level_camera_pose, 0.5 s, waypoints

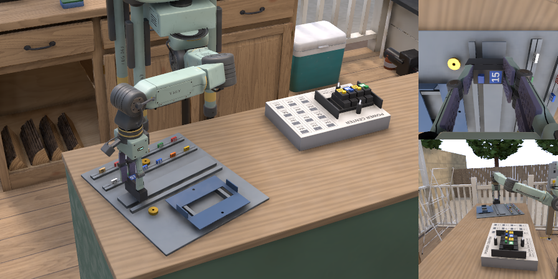R -185 1056 1354, 0 100 0, -63 0 77, 44. Base. Camera 2005, 1 56 83, 100 -2 0
R454764589500600500437500577044 B500500500

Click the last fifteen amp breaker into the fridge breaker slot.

R465741597500600500437500577035
